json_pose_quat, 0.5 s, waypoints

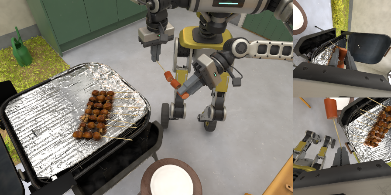R 328 -270 980, 1 0 -100, 49 -87 0, 1. L 493 -173 977, 49 -71 -50, 16 -49 86, 21. Camera 928 -257 1450, -65 -5 -76, -8 100 0
{"right": {"position": [0.328, -0.270, 0.980], "rotation": [0.001, 0.967, 0.254, 0.002], "gripper": 0.001}, "left": {"position": [0.493, -0.173, 0.977], "rotation": [0.465, 0.844, 0.197, 0.182], "gripper": 0.021}}

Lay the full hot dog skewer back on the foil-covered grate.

{"right": {"position": [0.329, -0.270, 0.981], "rotation": [0.001, 0.967, 0.253, 0.003], "gripper": 0.000}, "left": {"position": [0.484, -0.178, 0.976], "rotation": [0.467, 0.844, 0.194, 0.179], "gripper": 0.017}}
